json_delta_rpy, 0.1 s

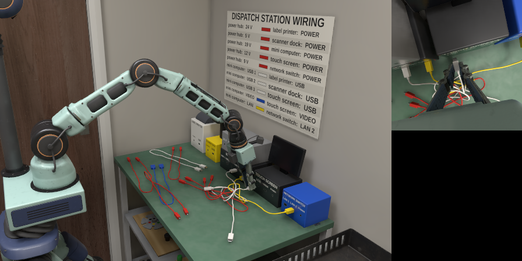R 707 -154 60, 30 -3 -95, -1 -100 3, 16. Base. Camera -63 -1112 730, 45 82 -35, 88 -48 1

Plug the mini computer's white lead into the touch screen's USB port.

{"arm": {"position": {"x": 3.0, "y": -0.5, "z": 0.0}, "rotation": {"roll": 1.4, "pitch": 0.4, "yaw": 0.0}, "grip": 0.06}}
